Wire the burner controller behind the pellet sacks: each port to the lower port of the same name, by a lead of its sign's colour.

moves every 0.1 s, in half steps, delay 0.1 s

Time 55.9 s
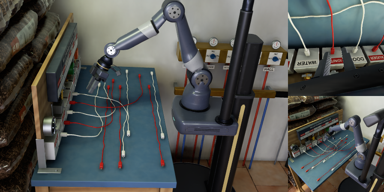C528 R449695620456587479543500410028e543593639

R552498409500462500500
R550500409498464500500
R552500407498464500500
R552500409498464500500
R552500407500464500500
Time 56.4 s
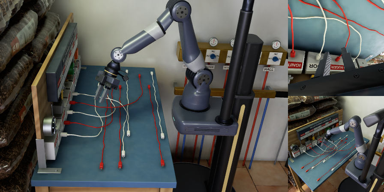C528 R463695594466587465571500430028e548591633

R552500407500462498500
R552502409498462498500
R552504409498464500500
R550504411498464500500
R552504409500462500500
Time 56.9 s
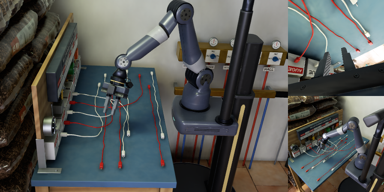C528 R478696569480587455591499459028e549592625

R550510411500464500500
R550518413498464500500
R546534423498466500500
R540552431498468500500
R529558453498476498500
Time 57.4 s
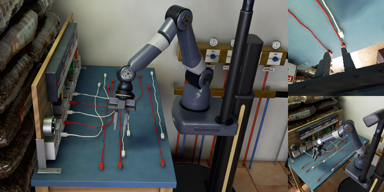C528 R491701544497587451600500492028e546596614

R517556476500486498500
R508532492
R502510500
hold
hold
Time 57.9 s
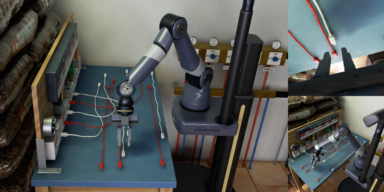C528 R496712537503587451600499504028e541603606

hold
hold
hold
R502496504
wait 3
R498522502498498502494
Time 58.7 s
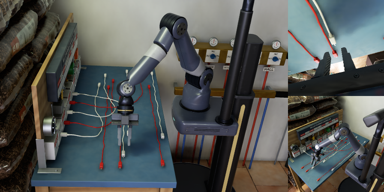C528 R496712537503587451600499504028e541602606

R496542502
R498548502
R500538502
R500524502
hold
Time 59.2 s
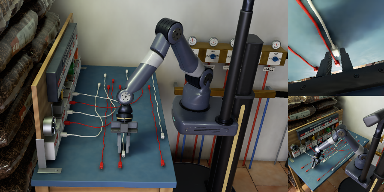C528 R495722537503587450600499505022e536607603

R502498502
R502498502500500500478
hold
hold
hold
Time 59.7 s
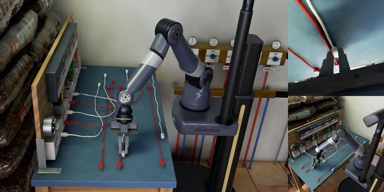C528 R495722537503587450600499505013e536607603

hold
hold
R500466502500504500500
R498434504500508500500
R494412510500518502500
R490410516500528502500
